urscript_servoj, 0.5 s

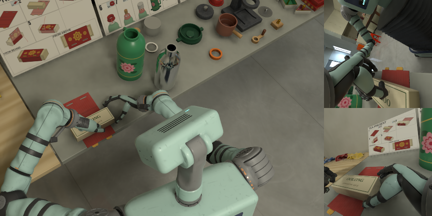R joints 43 13 -18 101 68 -67 63, 556 49 34, -17 85 -50, 98 20 0, 74, tips 13 -4 104, 18 83 105, 3 82 105. L joints 57 56 -28 106 133 -95 -46, 497 141 59, 21 -22 -95, 50 86 -8, 19, tips 13 -17 90, 14 -61 90, 5 -37 62. Torso joints 121. Base. Camera -34 240 1150, 42 -30 -86, -41 -91 11
servoj([0.7469, 0.2249, -0.3077, 1.7626, 1.1853, -1.1763, 1.0981]) # right
rq_move(22) # right
set_thumb([0.013, -0.004, 0.104]) # right
set_index([0.018, 0.083, 0.105]) # right
set_middle([0.003, 0.082, 0.105]) # right
servoj([0.9989, 0.9809, -0.4950, 1.8514, 2.3232, -1.6577, -0.8080]) # left
rq_move(195) # left
set_thumb([0.013, -0.017, 0.090]) # left
set_index([0.014, -0.061, 0.090]) # left
set_middle([0.005, -0.037, 0.062]) # left
set_torso([0.121])
set_base([0.000, 0.000, 0.0000])

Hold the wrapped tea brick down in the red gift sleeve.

servoj([0.7380, 0.2062, -0.3215, 1.7502, 1.1533, -1.1508, 1.0855]) # right
rq_move(124) # right
set_thumb([0.013, 0.009, 0.105]) # right
set_index([0.018, 0.072, 0.105]) # right
set_middle([0.004, 0.070, 0.105]) # right
servoj([0.9321, 1.0869, -0.5634, 2.0423, 2.0237, -1.4076, -0.2679]) # left
rq_move(189) # left
set_thumb([0.013, -0.016, 0.090]) # left
set_index([0.013, -0.062, 0.091]) # left
set_middle([0.005, -0.037, 0.063]) # left
set_base([0.000, 0.000, 0.0001])
